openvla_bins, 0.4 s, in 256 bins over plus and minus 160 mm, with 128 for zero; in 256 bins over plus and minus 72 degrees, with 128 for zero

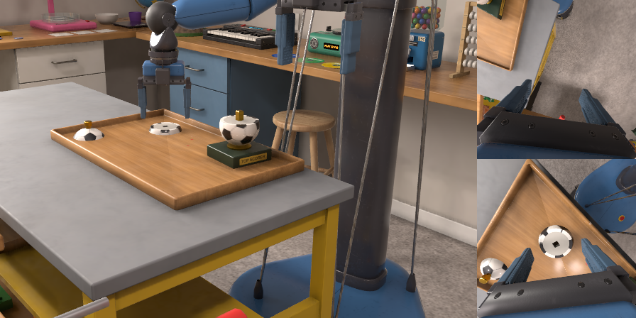R -177 -112 1424, -1 94 34, 100 -1 5, 94. L 112 -144 856, -1 94 34, 79 21 -57, 94. Base. Camera 426, 1 -94 -34

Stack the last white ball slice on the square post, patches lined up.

128 148 135 128 128 128 254 128 128 128 128 128 128 255 128 128 128
